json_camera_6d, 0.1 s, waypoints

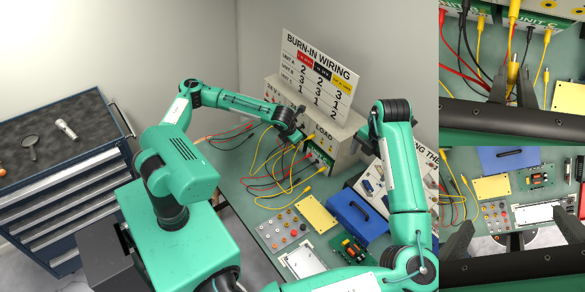R 451 54 966, 7 66 74, 50 62 -60, 110. L 315 -13 1329, 41 43 80, 51 62 -60, 14. Base. Camera 2004, -7 -66 -75
{"right": {"position": [0.451, 0.054, 0.966], "rotation": [0.863, -0.415, 0.288, 0.500, 0.621, -0.603], "gripper": 0.110}, "left": {"position": [0.315, -0.013, 1.329], "rotation": [0.755, -0.654, -0.035, 0.509, 0.619, -0.598], "gripper": 0.014}, "base": [0.000, 0.000, 0.000]}

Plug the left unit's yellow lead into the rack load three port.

{"right": {"position": [0.451, 0.054, 0.965], "rotation": [0.863, -0.416, 0.287, 0.501, 0.622, -0.602], "gripper": 0.110}, "left": {"position": [0.345, -0.002, 1.317], "rotation": [0.716, -0.698, 0.010, 0.576, 0.583, -0.573], "gripper": 0.008}, "base": [0.000, 0.000, -0.001]}
